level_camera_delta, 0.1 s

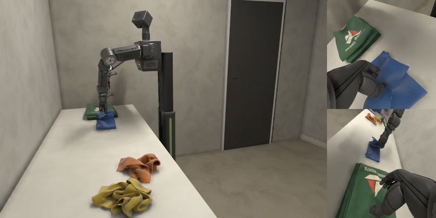R -548 330 2187, 3 99 14, -20 14 -97, 52, tips 12 7 104, 18 72 105, 3 72 105, -11 72 103, -23 74 92. L -465 459 1736, 12 91 -40, 26 -42 -87, 3, tips 15 -36 102, 20 -52 105, 5 -53 105, -11 -48 103, -24 -48 92. Base. Camera 1372, 0 24 97, 100 2 0

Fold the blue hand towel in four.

R500500501500500500501t500500500i500500500m500499500r500500500l500499499 L490514527481500495497t503469480i497521490m500512495r500501499l500500500 B500500500
